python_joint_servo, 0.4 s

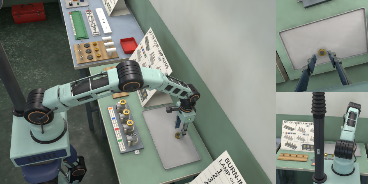R joints 9 64 15 68 -17 52 6, 650 -9 65, -1 0 -100, -5 100 0, 50. Torso joints 435. Base. Camera 203 -697 1182, 20 65 -73, 97 -25 4
arm.servo_j([0.158, 1.108, 0.262, 1.183, -0.299, 0.900, 0.106])
arm.gripper.move(0.050)
torso.move(0.435)
base.move(0.000, 0.000, 0.000)

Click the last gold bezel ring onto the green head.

arm.servo_j([0.156, 1.111, 0.258, 1.188, -0.299, 0.884, 0.115])
